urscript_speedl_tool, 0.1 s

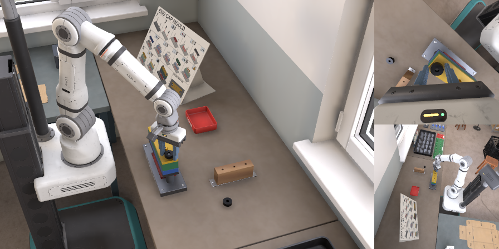R -67 1121 1161, 0 100 0, -88 0 48, 41. Base. Camera 2015, 0 65 76, 100 0 0

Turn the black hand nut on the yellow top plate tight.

speedl(in_tool([0.003, -0.002, 0.002, 0.00, 0.00, -2.02]), a=5)
rq_move(160)
set_base([0.000, 0.000, 0.00])
